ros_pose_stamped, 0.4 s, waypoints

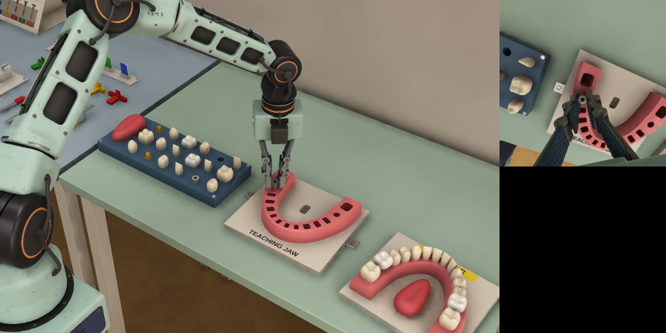R 597 -90 68, 0 0 -100, 63 -78 0, 14. Base. Camera -326 -671 1002, 63 44 -64, 58 -81 1
pose: {position: {x: 0.5966, y: -0.0898, z: 0.0677}, orientation: {x: 0.942, y: 0.335, z: 0.001, w: 0.001}}
gripper: {position: 0.0139}
base: {forward: 0.0000, left: 0.0000, turn_left: 0.000}

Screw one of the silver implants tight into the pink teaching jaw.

pose: {position: {x: 0.5971, y: -0.0886, z: 0.0675}, orientation: {x: 0.999, y: -0.048, z: 0.000, w: 0.001}}
gripper: {position: 0.0001}
base: {forward: -0.0001, left: 0.0002, turn_left: 0.000}
